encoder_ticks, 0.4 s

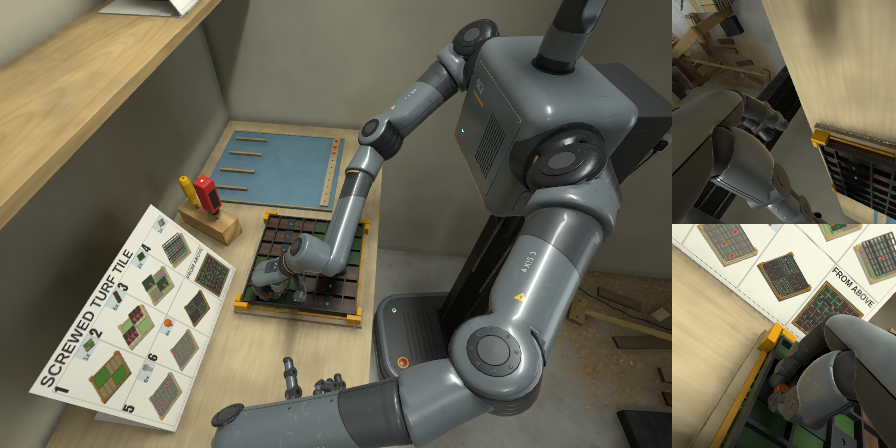R joints 53 -2 -78 53 12 -68 94, 602 128 916, 4 -1 -100, 98 -17 4, 3, tips 16 36 123, 24 56 125, 6 56 124, -14 43 56. L joints 53 66 -70 55 136 -106 114, 486 367 1038, -3 -97 -24, 76 -18 63, 94, tips 17 8 123, 29 -101 125, 6 -103 125, -13 -40 67. Torso joints 828. Base. Camera 448 561 1726, -3 -63 -77, -100 5 0
2653,2029,1159,2653,2189,1279,3113,3,16,36,123,24,56,125,6,56,124,-14,43,56,2646,2800,1254,2673,3596,847,3345,94,17,8,123,29,-101,125,6,-103,125,-13,-40,67,828,0,0,2048

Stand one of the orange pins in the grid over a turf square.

2662,2027,1138,2641,2207,1290,3125,0,20,61,113,23,41,119,6,45,119,-13,42,57,2648,2797,1255,2668,3595,844,3345,94,17,8,123,29,-101,125,6,-103,125,-13,-41,67,826,0,0,2048
